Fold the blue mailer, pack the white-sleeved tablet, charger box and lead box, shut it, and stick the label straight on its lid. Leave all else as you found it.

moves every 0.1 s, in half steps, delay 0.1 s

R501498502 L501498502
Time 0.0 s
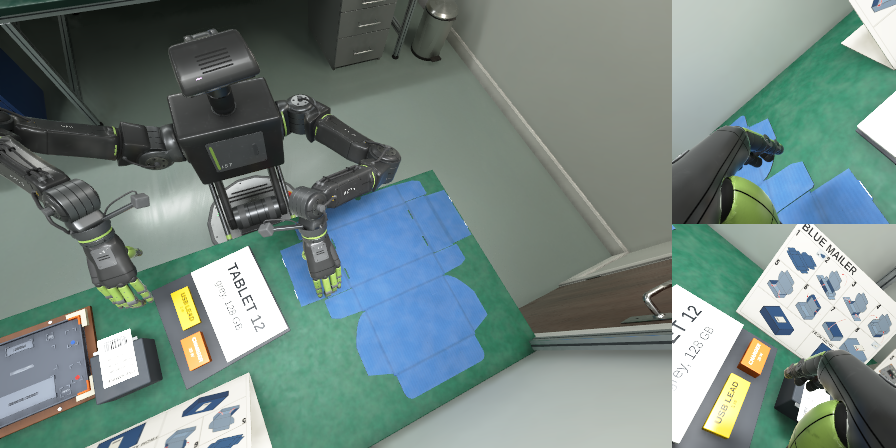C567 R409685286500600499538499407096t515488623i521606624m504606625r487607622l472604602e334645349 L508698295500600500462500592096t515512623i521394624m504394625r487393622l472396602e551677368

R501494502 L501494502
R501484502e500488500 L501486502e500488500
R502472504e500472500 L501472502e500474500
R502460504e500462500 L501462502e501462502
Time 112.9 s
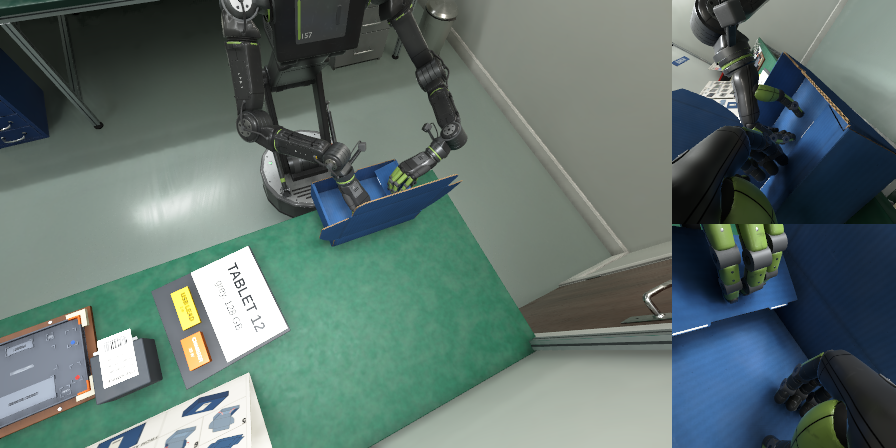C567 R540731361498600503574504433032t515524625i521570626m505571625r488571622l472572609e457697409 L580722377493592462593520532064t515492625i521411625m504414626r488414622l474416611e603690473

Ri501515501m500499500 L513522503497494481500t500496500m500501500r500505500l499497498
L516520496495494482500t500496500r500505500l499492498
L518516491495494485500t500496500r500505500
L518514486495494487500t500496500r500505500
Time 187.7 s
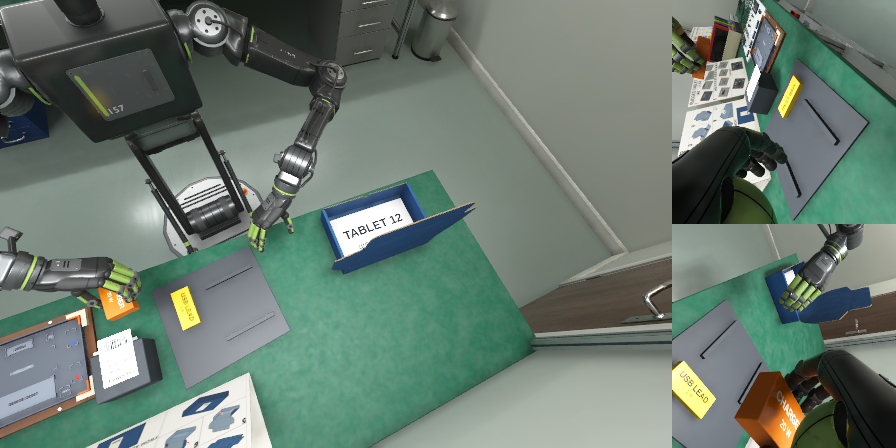C567 R405673272526586457585500552047t515515624i521578625m504578625r488576622l473575609e307656299 L478700317523587456588500547076t515499625i521408625m504407625r488407622l473405607e510661419

R498496505 L416502446
L416502446
L417502443
L419502442
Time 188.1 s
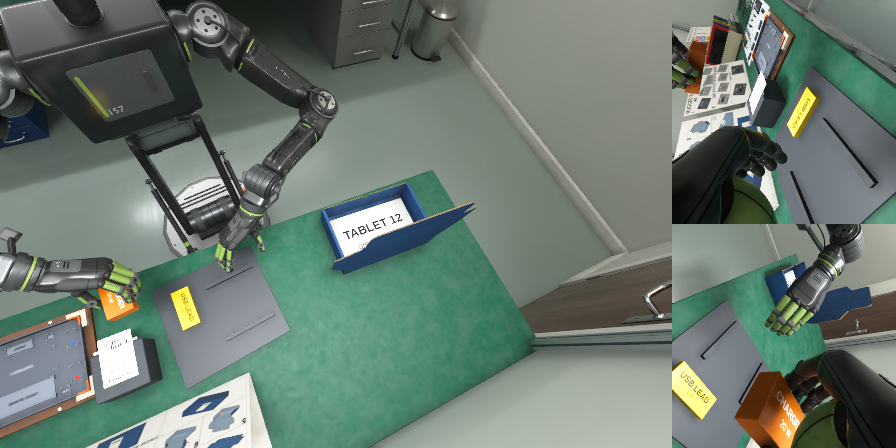C567 R404673272526587457585500552047t515515624i521578625m504578625r488576622l473575609e306656299 L460701304524587456588500547076t515499625i521408625m504407625r488407622l473405607e504668401

L419504442
L419504442
L420502444
Rt499513498 L418502445
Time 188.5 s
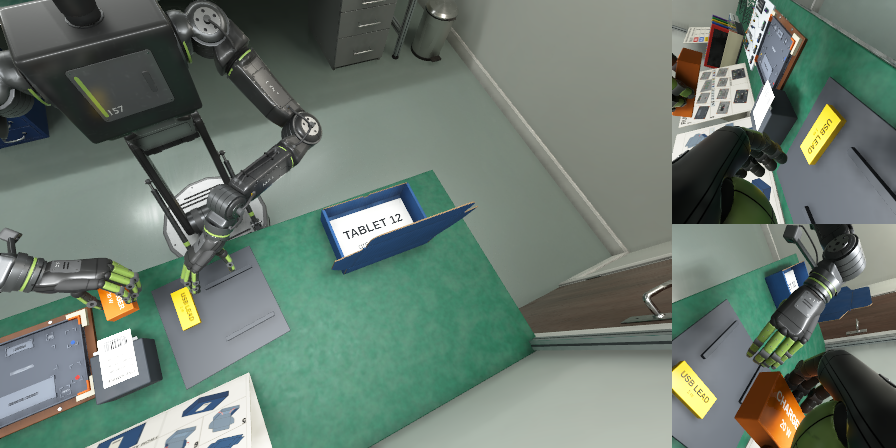C567 R404673272526587458585500552047t515515624i521578625m504578625r488576622l473575609e307656299 L442703290524587456588500547076t515499625i521408625m504407625r488407622l473405607e493671383

L421504446
L427512450500500500500
L438522457
L462550474
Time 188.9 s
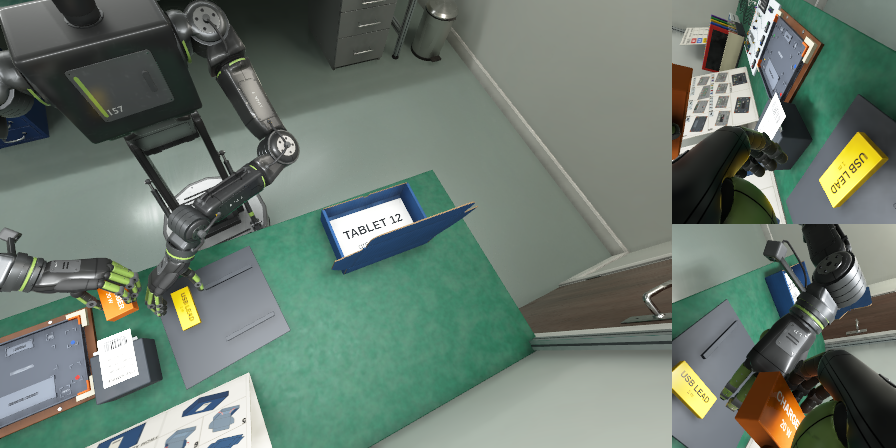C567 R404673272526587457585500552047t515516624i521578625m504578625r487576622l473575609e307656299 L424705277524587457588499547076t515499625i521408625m504407625r488407622l473405607e478672368

L484572490e473522500
L498550501
L502514504
hold
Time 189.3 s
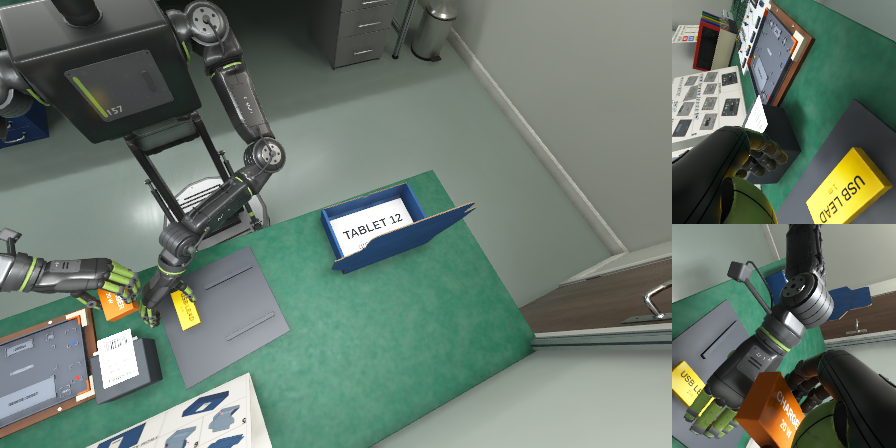C567 R404673272526587457585500552047t515516624i521578625m504578625r487576622l473575609e307656299 L419716273524587457588499547076t515499625i521408625m504407625r488407622l473405607e471675366

hold
hold
hold
R502496504 L502498504
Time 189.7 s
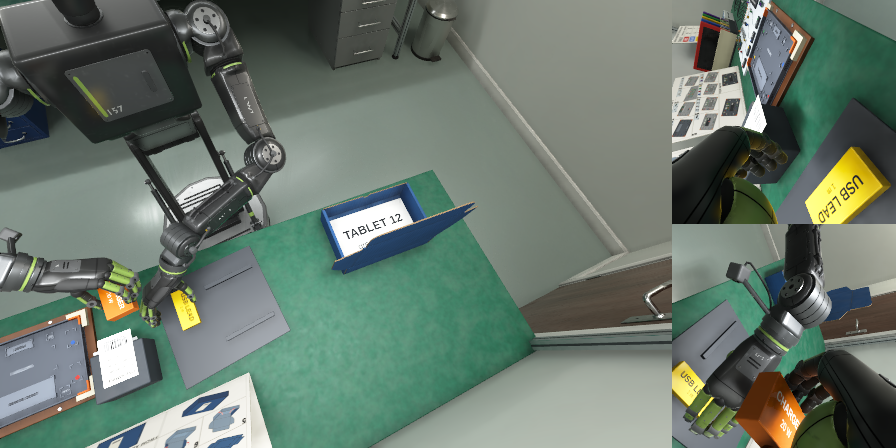C567 R404673272526587458585500552047t515516624i521578625m504578625r487576622l473575609e307656299 L419717273524587456588500547076t515499625i521408625m504407625r488407622l473405607e471675366

L505498504
hold
R502498504
L499496503
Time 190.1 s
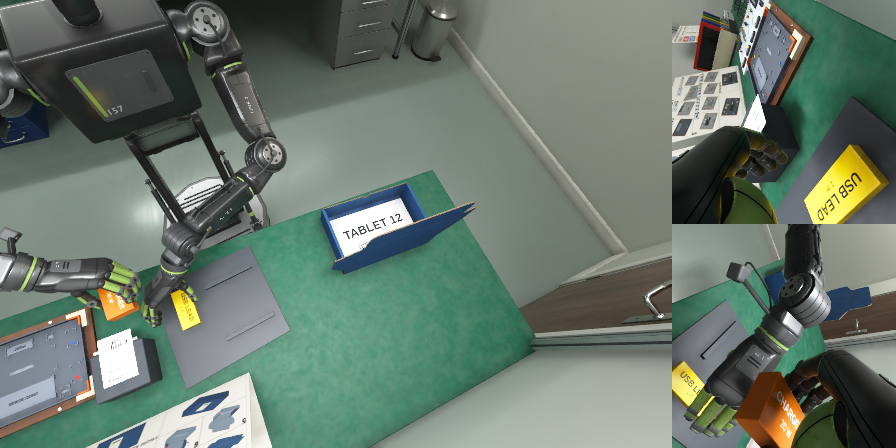C567 R405673272526587457585500552047t515516624i521578625m504578625r487576622l473575609e307656299 L419717274524587456588500547076t515499625i521408625m504407625r488407622l473405607e472675367

hold
L499514503
L498548505
L499562507
L500548504
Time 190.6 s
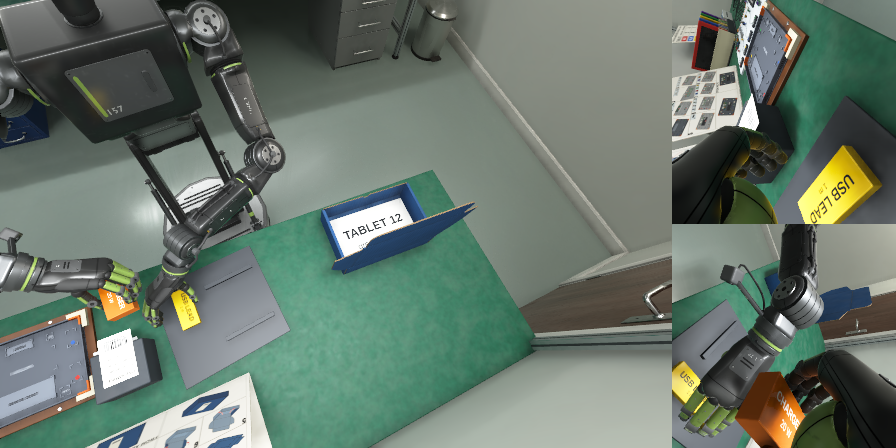C567 R405673272526587457585500552047t515516624i521578625m504578625r487576622l473575609e307656299 L419722274524587456588500547076t515499625i521408625m504407625r488407622l473405607e471677367

L501532502
L502526504
L502518504
hold
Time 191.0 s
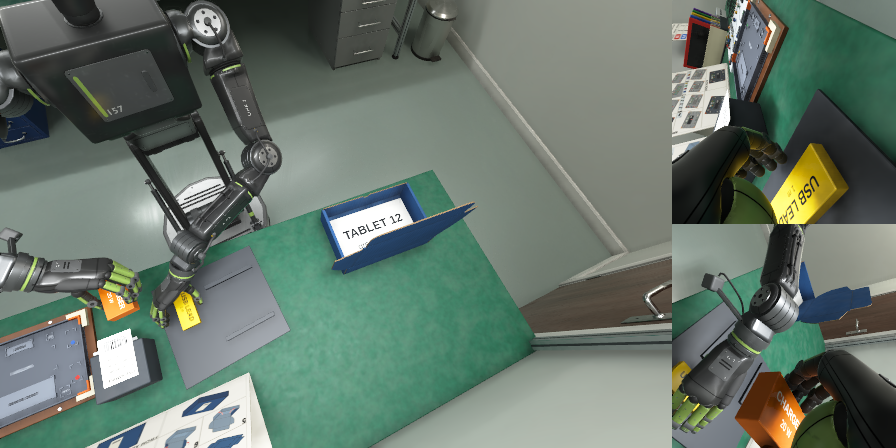C567 R405673272526587458585500552047t515516624i521578625m504578625r487576622l473575609e307656299 L419731274524587456588500547076t515499625i521408625m504407625r488407622l473405607e468680369

hold
Li501500500
hold
Lt500496500i501506500m500505500r500504500l500504502
L502502504
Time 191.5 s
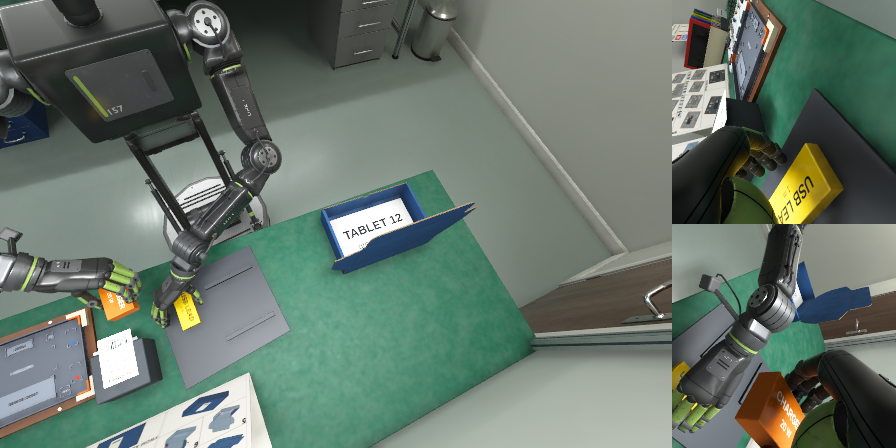C567 R405673272526587458585500552047t515516624i521578625m504578625r487576622l473575609e307656299 L419732274523587456588500547076t515499625i520408625m504407625r488407622l473406607e468681369

Lt500496500i501506500m500505500r500504500l500504501
R502496504 L502502504501498497500t500496500i501507501m500505500r500504500l500507501
Lt500496500m500505500r500504500
Lt500496500i501507501m500505500r500505500l500506500
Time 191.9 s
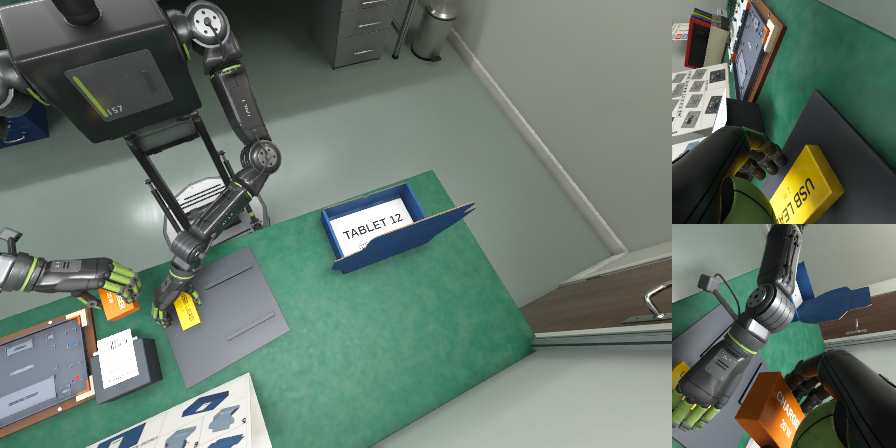C567 R405673272526587457585500552047t515516624i521578625m504578625r487576622l473575609e307656299 L419731274524587456588500548066t515494625i520411625m504414625r488413622l473413609e468681369

Lt500496500i501505500m500505500r500504500l500504500
Lt500496500m500505500r500505500l500504500
Lt500496500i501504500m500505500r500505500l500505500
Lt500496500i501505500m500505500r500505500
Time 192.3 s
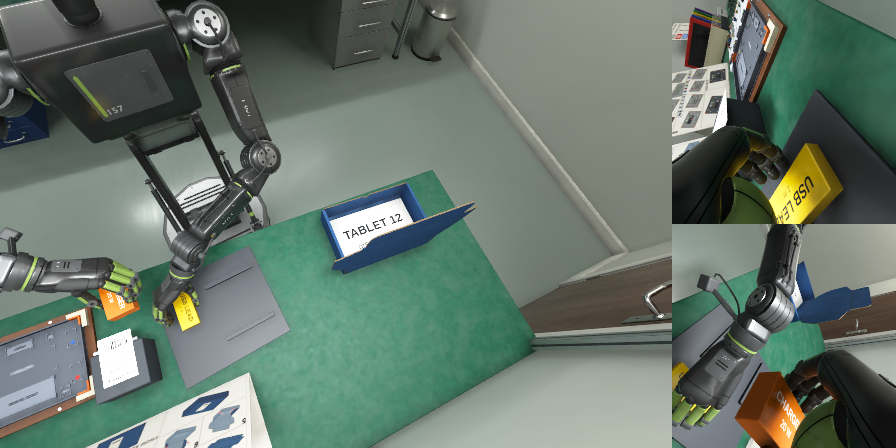C567 R405673272526587457585500552047t515516624i521578625m504578625r487576622l473575609e307656299 L419731274524586456588500548057t515489625i520414625m504421625r488418622l473419609e468681369

Lt500496500m500505500r500505500l500504500
Lt500496500m500505500r500505500l500505500
Lt500496500i501505500m500505500r500505500
Lt500501500i501505500m500500499r500505500l500505500
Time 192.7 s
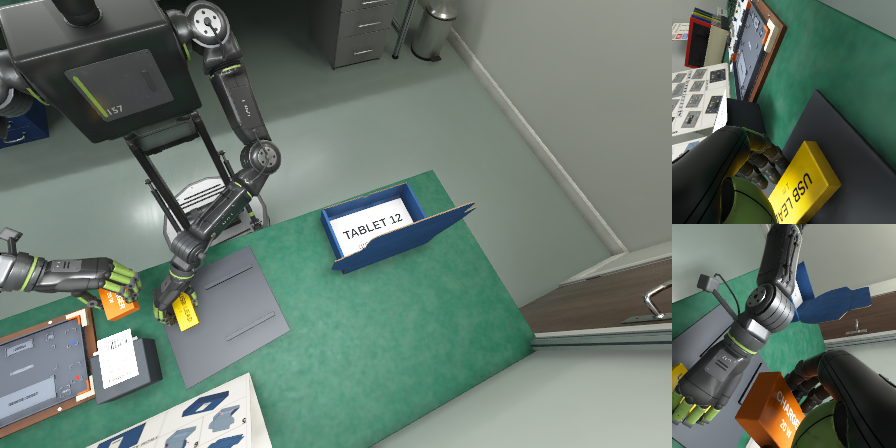C567 R405673272526587458585500552047t515516624i521578625m504578625r487576622l473575609e307656299 L419731274524586456588500548051t515486625i520415625m504425626r488425622l473425609e468681369

Li501505500r500506500l499505500
Lt500496499i501502500m500502499r499500500l499498500
Lt500490499i501504500m500504500l500496500
Lt500485498i501507500m500505499r500497500
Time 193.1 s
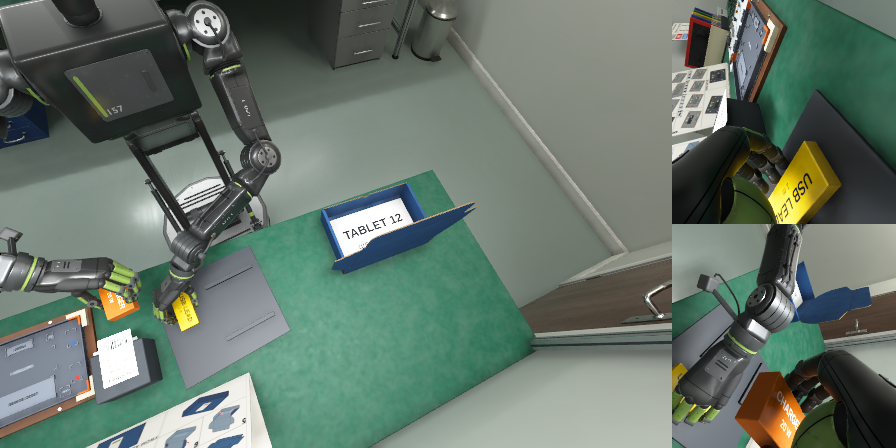C567 R405673272526587457585500552047t515516624i521578625m504578625r487576622l473575609e307656299 L419731274524586456588500548050t515486624i520416625m504425625r487429622l472428609e468681369

Lt500488499m500506499
Lt500488498i501508500m500509498r500501500l500501500
Lm500511498r500502500l500502500
Lm501512498
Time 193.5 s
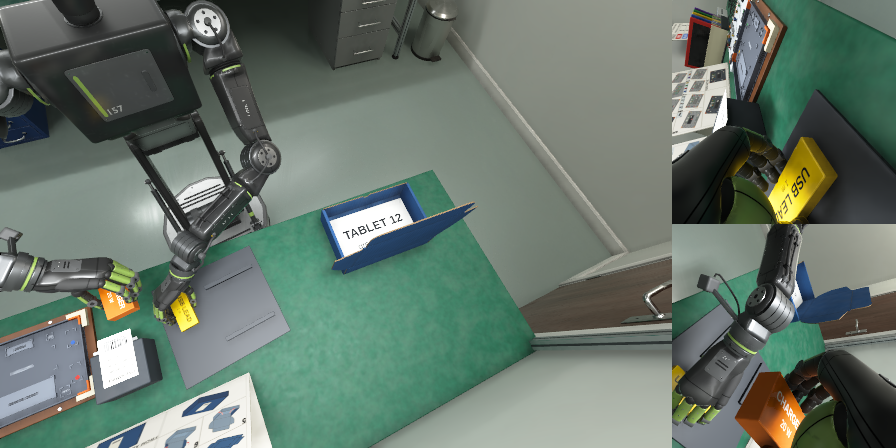C567 R405673272526587457585500552047t515516624i521578625m504578625r487576622l473575609e307656299 L419731274524586456588500548044t516481624i520421625m504424626r487427622l473425609e468681369

hold
L505480504
L505438504
L511408508t499488498i500502500m500511497r500501500
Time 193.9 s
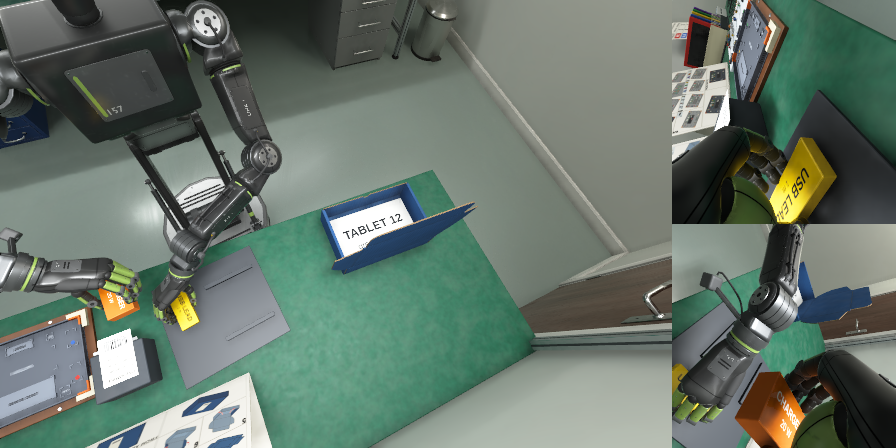C567 R405673272526587458585500552047t515516624i521578625m504578625r487576622l473575609e307656299 L419728274524587456588499548043t516482624i521423625m504425626r488429622l473427609e468680369

L526410520500500500500
L544426534
L562442547500498500500
L575452554
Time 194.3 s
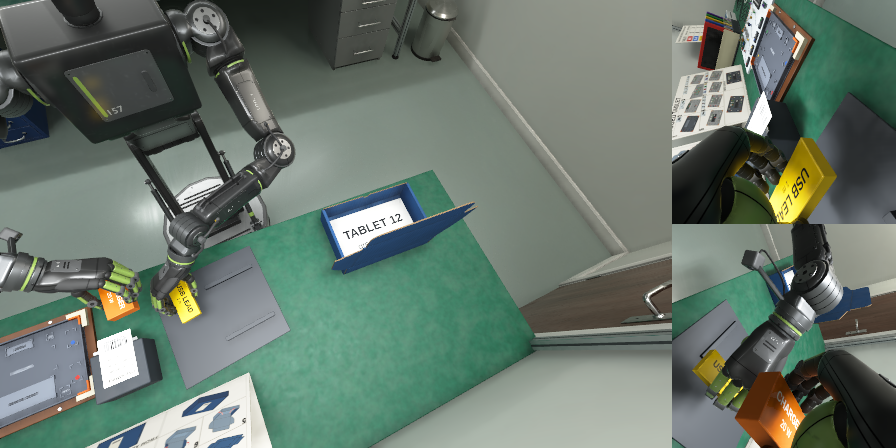C567 R405673272526587458585500552047t515516624i521578625m504578625r487576622l473575609e307656299 L426711279524586456588500548043t516482624i521423625m504425626r488430622l473427609e477675370

L578456557
L578456557500498500500t499487498i499505499m501509497r500501500l500502500
L576456558
L578456557
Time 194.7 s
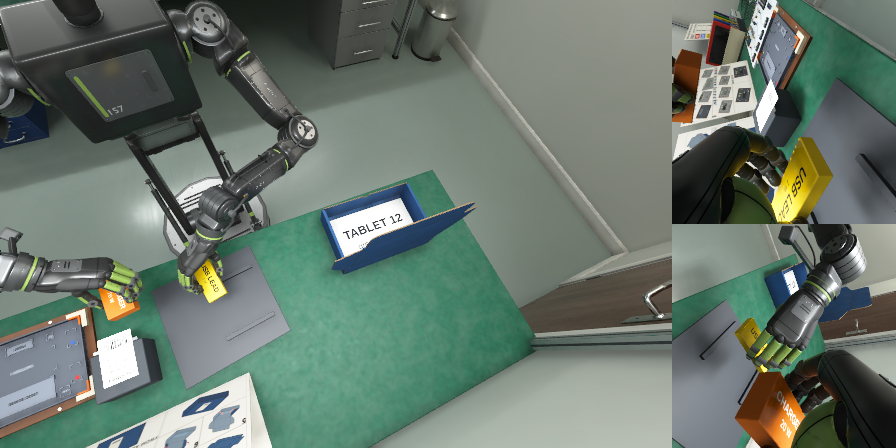C567 R405673272526587458585500552047t515516624i521578625m504578625r487576622l473575609e307656299 L443701291525586456587500549041t516481624i521422625m504427626r488430622l473428609e492671382

L578456557503498501500e553464560
L577454555e550462562
L578454557500498500500e543464568
L578456557500498500500
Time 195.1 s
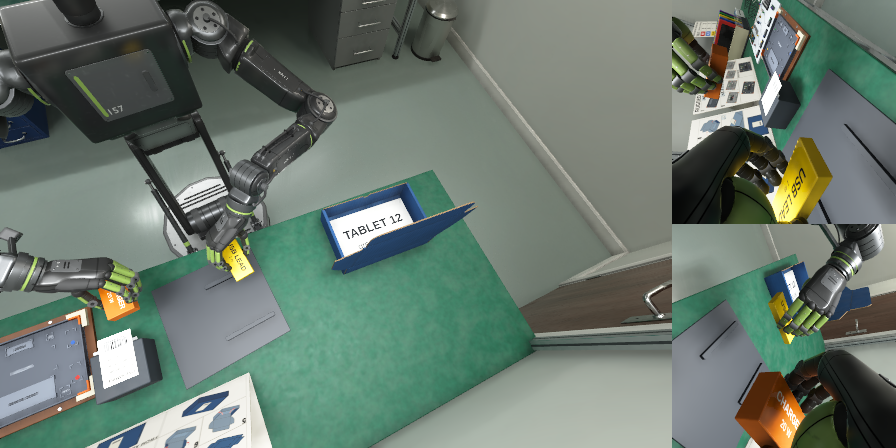C567 R405673272526587458585500552047t515516624i521578625m504578625r487576622l473575609e307656299 L460691303525587457586500550041t516481624i521423625m504427626r488431622l473429609e504664396

L578456557
L578456557502498499500
L577456555
L576456556500498500500
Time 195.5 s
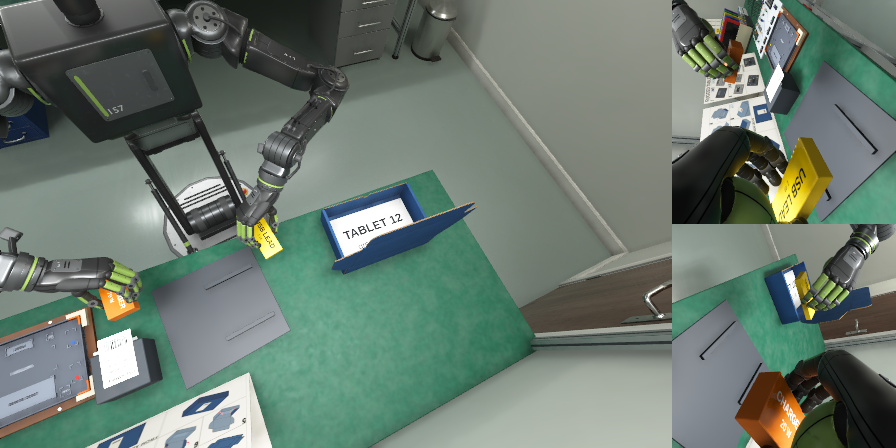C567 R405673272526587458585500552047t515516624i521578625m504578625r487576622l473575609e307656299 L477682316526586457586499551041t515481624i521423625m504427626r488431622l473429609e511657413

L576456556
L558466543
L526484520
L505496504
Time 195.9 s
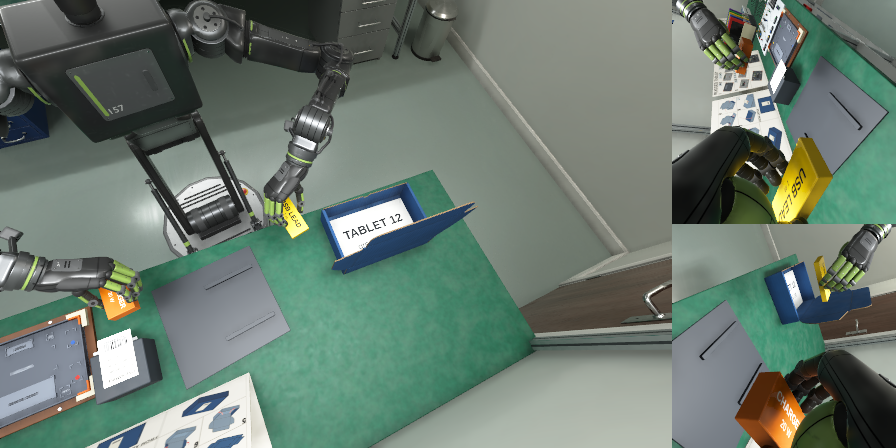C567 R405673272526587457585500552047t515516624i521578625m504578625r487576622l473575609e307656299 L491674326526586457585500552041t515481624i521423625m504427626r488431622l473429609e514650427

hold
hold
L498498501500498500500
hold
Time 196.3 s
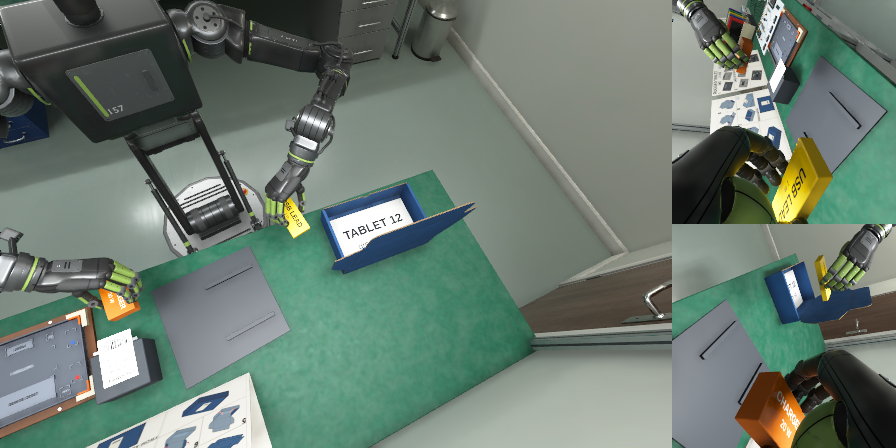C567 R405673272526587458585500552047t515516624i521578625m504578625r487576622l473575609e307656299 L491674326526586457585500552041t515481624i521423625m504427626r488431622l473429609e514650427

Rt498513498i499492499m500496499r501498500 B499504500
B499510499
B498516497
B497522496
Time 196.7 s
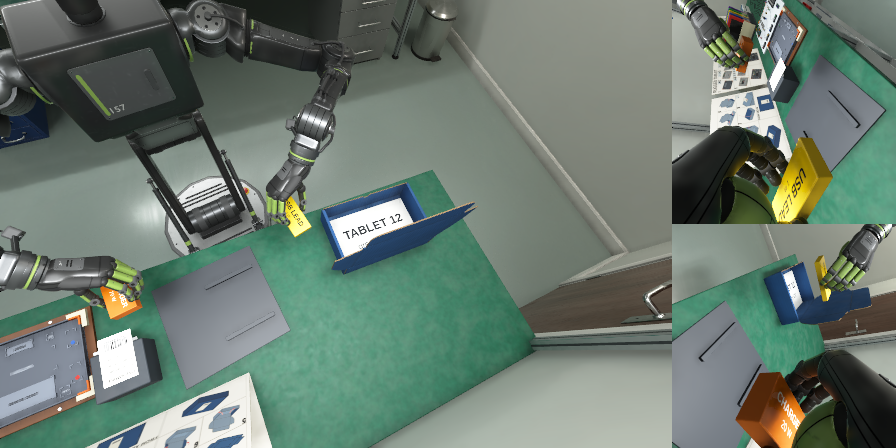C567 R406673273526587458586499552047t514515624i520577625m504578625r488577622l473575609e308656301 L492674327527586458585499552041t515481624i521423625m504427626r488431622l473429609e515650428

B496529495
B496536495
B495541494
B494545493
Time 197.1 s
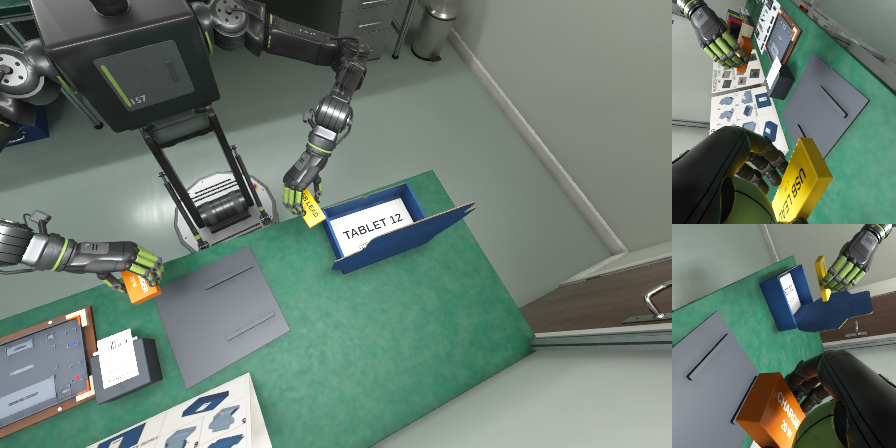C567 R416673282526587457586500551047t513515624i520577625m504578625r488577622l473575609e317656309 L503674334526586457586500551041t515481624i521423625m504427626r488431622l473429609e525650435

Rt501513498i500493499 B493550492
B493554492
B493558491
B493560491
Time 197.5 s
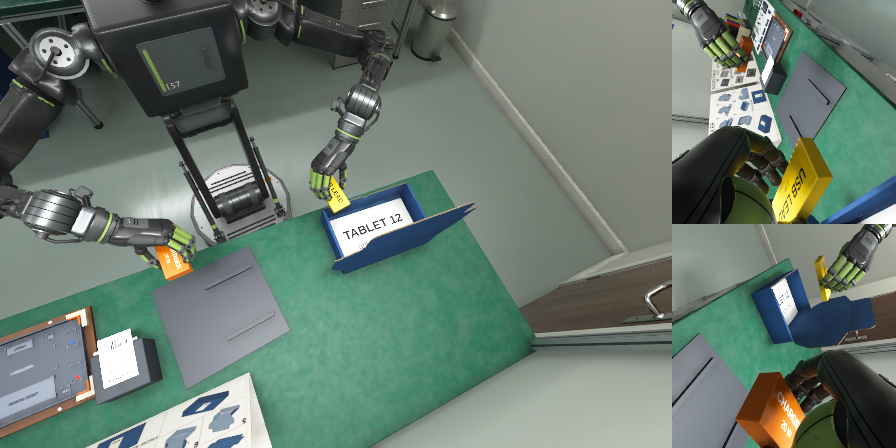C567 R430673296524587456588500548047t514515624i520577625m504578625r488577622l473575609e332656325 L519674346525586456587500549041t515481624i521423625m504427626r488431622l473429609e543650445

B492562490
B492564490
B492565490
B492565490
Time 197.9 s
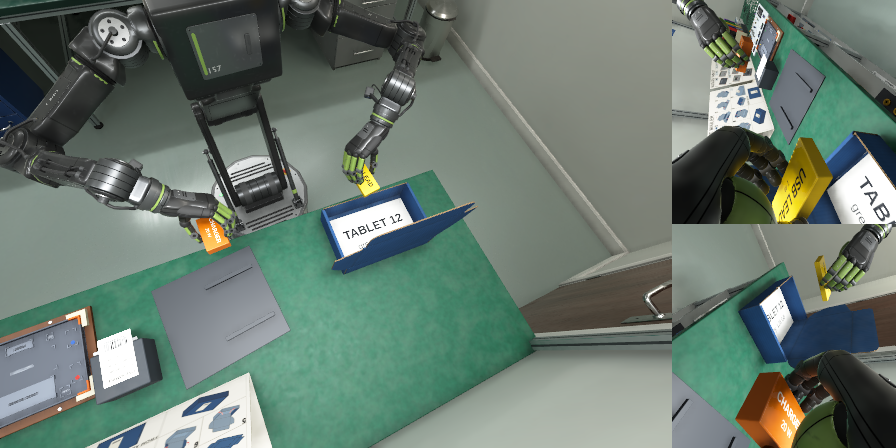C567 R450673312523587456589500546047t514515624i520577625m504578625r488577622l473575609e351656344 L539674359524587456589500546041t515481624i521423625m504427626r488431622l473429609e566650457

B492564490
B492563490
B492561490
B493558491
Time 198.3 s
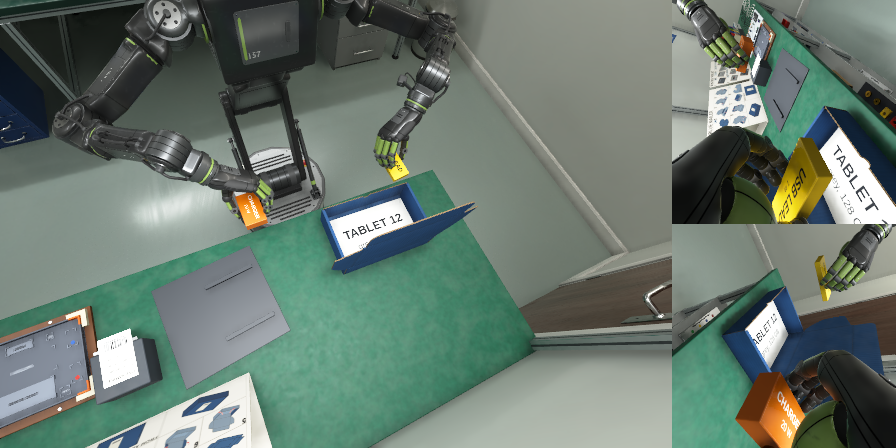C567 R469673328521587455590500543047t514515624i520577625m504578625r488577622l473575609e372656363 L561674372522586455590500544041t515481624i521423625m504427626r488431622l473429609e591650470

B493555492
B493551492
B494546493
B495542494
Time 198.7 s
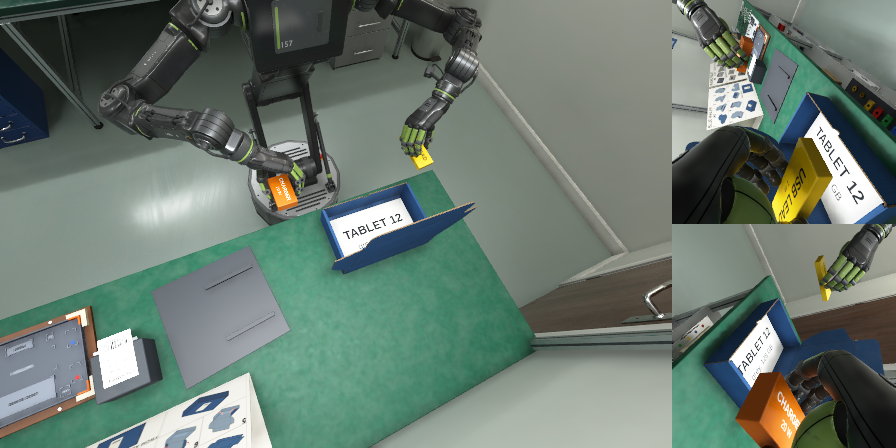C567 R487673341520587454591500541047t514515624i520577625m504578625r488577622l473575609e390656379 L579674383521586454591500541041t515481624i521423625m504427626r488431622l473429609e612650480

B495536494
B496530495
B497524496
Rt501513498 B498518497
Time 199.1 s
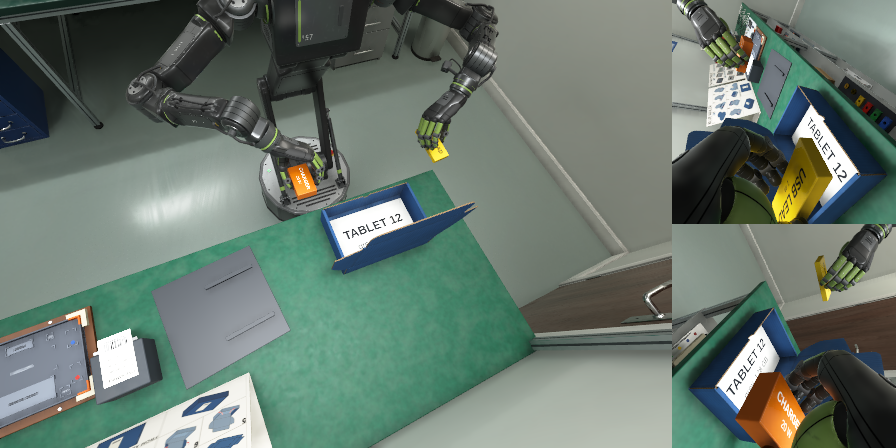C567 R497673349519587454592500539047t514515624i520577625m504578625r488577622l473575609e403656389 L591674389520586454592500540041t515481624i521423625m504427626r488431622l473429609e626650486

B498511498
B499505500
hold
hold
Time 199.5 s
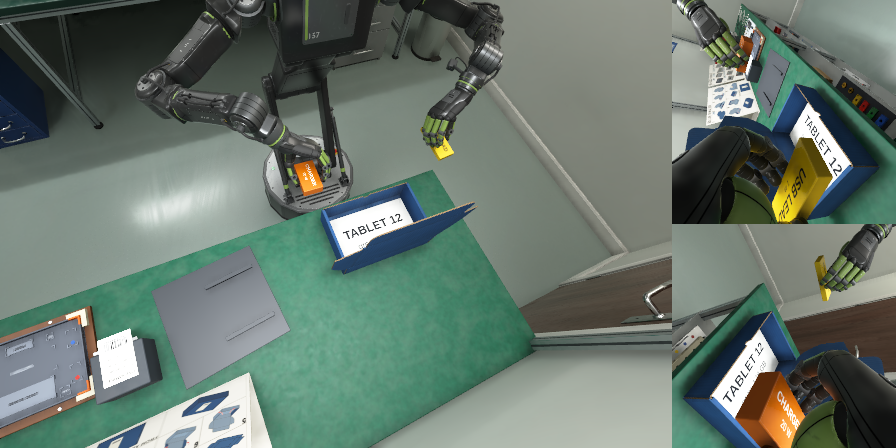C567 R500673351519587454592500539047t515515624i520578625m504578625r488577622l473575609e407656393 L594674391520586454592500539041t515481624i521423625m504427626r488431622l473429609e631650488

hold
hold
hold
R499500503 L499500503
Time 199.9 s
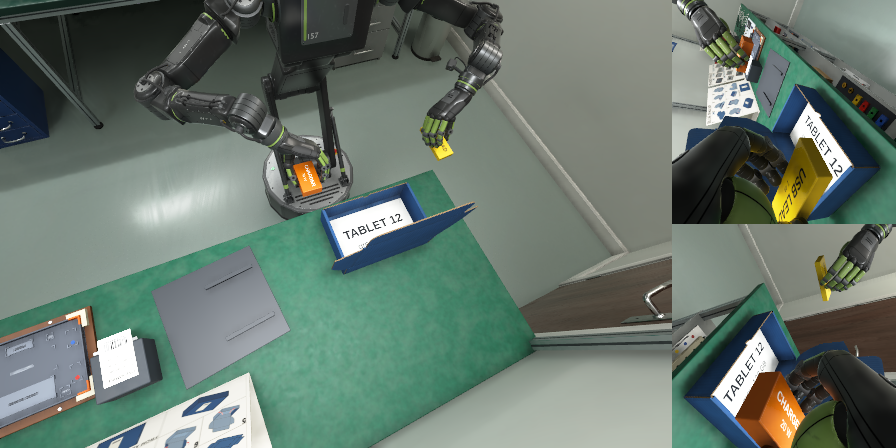C567 R500673351519587454592500539047t515515624i520578625m504578625r488577622l473575609e407656393 L593674391520586454592500539041t515481624i521423625m504427626r488431622l473429609e631650488

R499512503e502514499 L499510503e499514498
R498526501e502530499 L498526501e499530498
R499540503e502540499 L499542503e500540500
R499548503e500544500 L499550503e500544500
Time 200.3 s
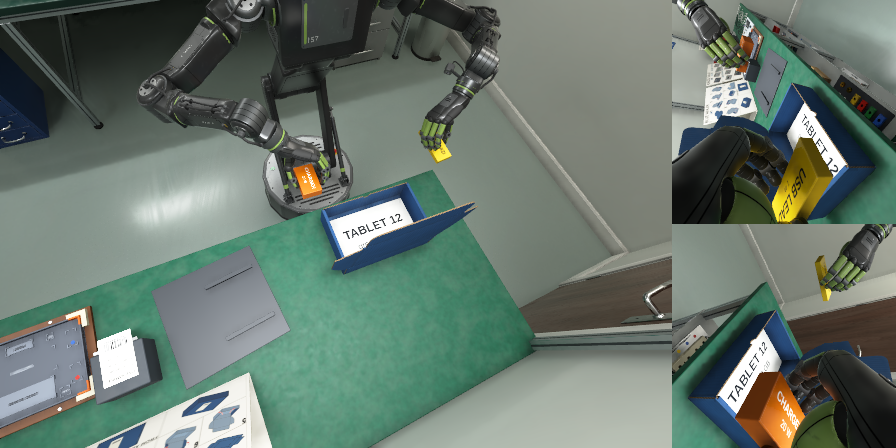C567 R500678351519587454592500539047t515515624i520578625m504578625r488577622l473575609e407659393 L593679391520586454592500539041t515481624i521423625m504427626r488431622l473429609e631653488

R499548503e500546500 L499548503e500546500
R498542501e502546499 L499540503e499546498
R498538501e502544499 L498538501e499544498
R499536503e502540499 L498536501e499542498
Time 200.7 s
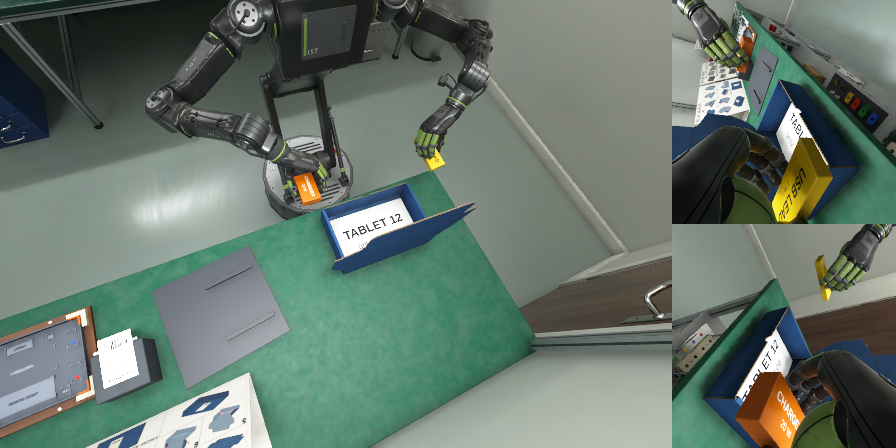C567 R500689351519587454592500539047t515515624i520578625m504578625r488577622l473575609e407669393 L593690391520586454592500539041t515481624i521423625m504427626r488431622l473429609e631663489

R499534503e502538499 L498536501e499538498
R501534502e502538499 L499534503e499536498
R500528500e503534496 L501526502e501534497
R498514501e502526495 L501514502e500526496
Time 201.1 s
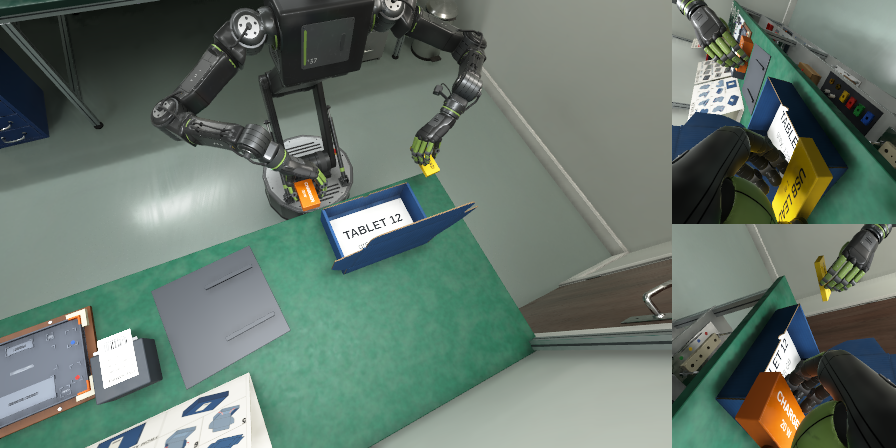C567 R500697351519587454592500539047t515515624i520578625m504578625r488577622l473575609e407678393 L593698391520586454592500539041t515481624i521423625m504427626r488431622l473429609e631671488

hold
hold
hold
L498500501
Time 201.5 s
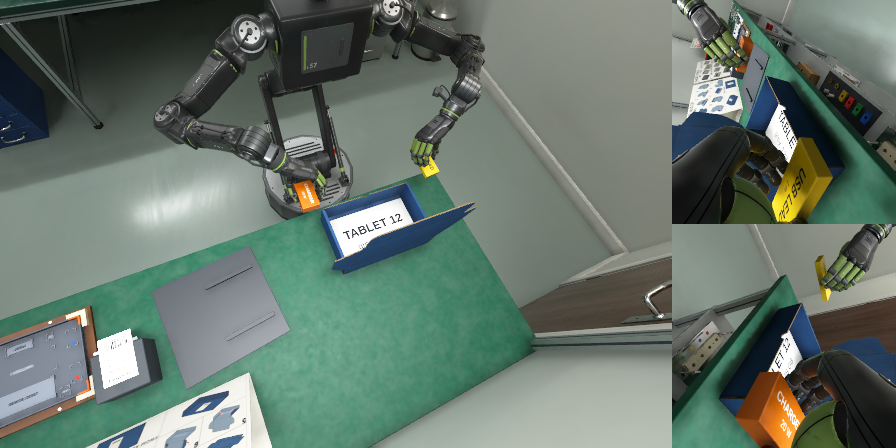C567 R500698351519587454592500539047t515515624i520578625m504578625r488577622l473575609e407681392 L593699391520586454592500539041t515481624i521423625m504427626r488431622l473429609e631675488

hold
R522502491 L488502477
R559506475 L471506438
R582508463 L462508412
R587510460 L462510407
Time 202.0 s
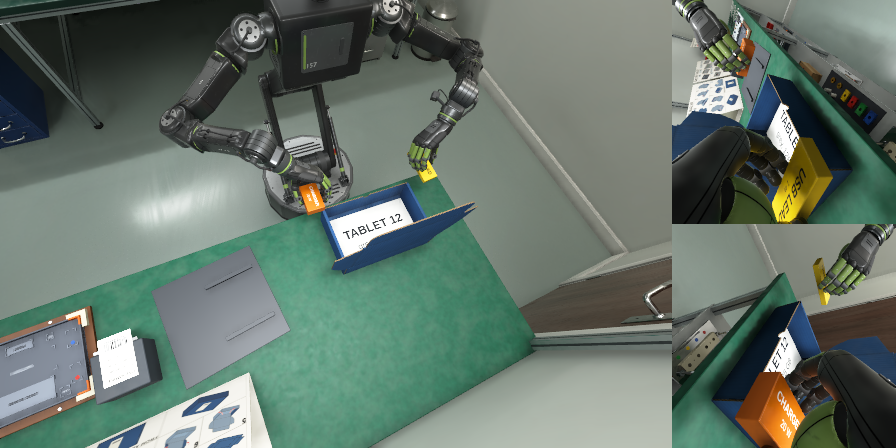C567 R506699348520587454592500539047t515515624i521578625m504578625r488577622l473575609e413683389 L590700385520586454592500539041t515481624i521423625m504427626r488431622l473429609e629677480

R587508463 L460508408
R584506466 L457506412
R583506465 L458508414
R582510463497498499500 L460510413
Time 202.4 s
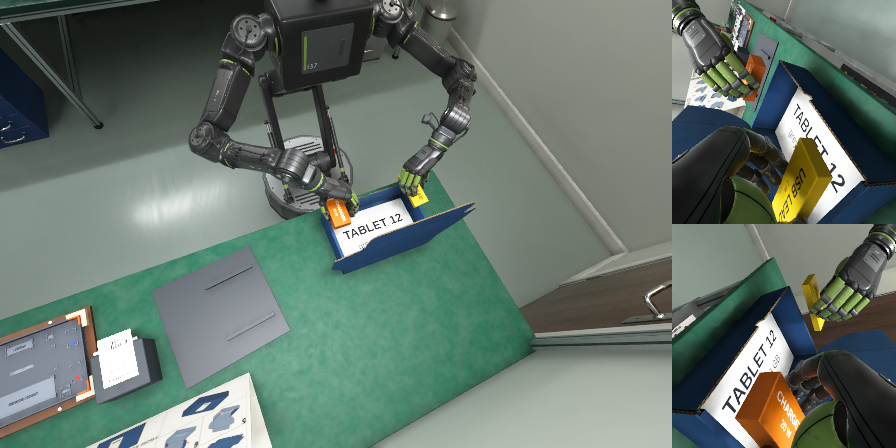C567 R525701339519587455592500539047t515515624i521578625m504578625r488577622l473575609e433685381 L582702363520587455592500539041t515481624i521423625m504427626r488431622l473429609e621680459

R568526470 L470528428
R541552484 L481556458
R518572495 L492578484
R504584503 L497588499e488538508
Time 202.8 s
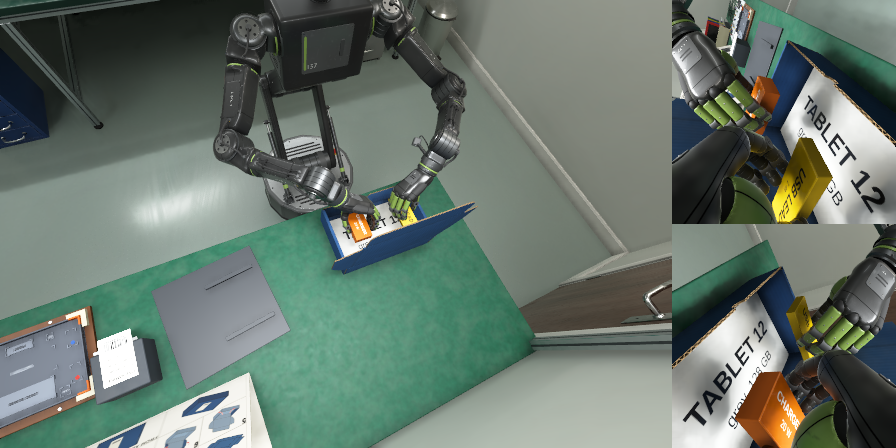C567 R540708332520587455592500540047t515515624i521578625m504578625r488577622l473575609e448686379 L576710348520587455592500539041t515481624i521423625m504427626r488431622l473429609e611682446

R499572503 L499574503e491530509
R498550501 L501548502e491522505
R499534503 L499532503e494514501
R499526503 L499524503
